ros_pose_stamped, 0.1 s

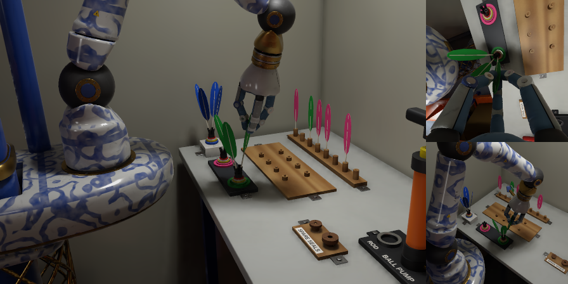R 394 -78 168, -13 26 -96, 58 -77 -29, 1, tips 0 -7 148, 7 6 147, -7 6 147. Base. Camera -19 -911 475, 34 88 -35, 92 -38 -6
pose: {position: {x: 0.3936, y: -0.0778, z: 0.1681}, orientation: {x: -0.939, y: -0.310, z: 0.021, w: 0.145}}
gripper: {position: 0.0012}
thumb: {thumb_x: 0.0000, thumb_y: -0.0073, thumb_z: 0.1479}
index: {index_x: 0.0073, index_y: 0.0055, index_z: 0.1472}
middle: {middle_x: -0.0073, middle_y: 0.0058, middle_z: 0.1472}
base: {forward: 0.0000, left: 0.0000, turn_left: 0.000}

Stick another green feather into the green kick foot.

pose: {position: {x: 0.3927, y: -0.0768, z: 0.1629}, orientation: {x: -0.939, y: -0.310, z: 0.021, w: 0.145}}
gripper: {position: 0.0000}
thumb: {thumb_x: 0.0000, thumb_y: -0.0021, thumb_z: 0.1457}
index: {index_x: 0.0039, index_y: 0.0010, index_z: 0.1449}
middle: {middle_x: -0.0055, middle_y: 0.0020, middle_z: 0.1455}
base: {forward: -0.0001, left: 0.0000, turn_left: 0.000}
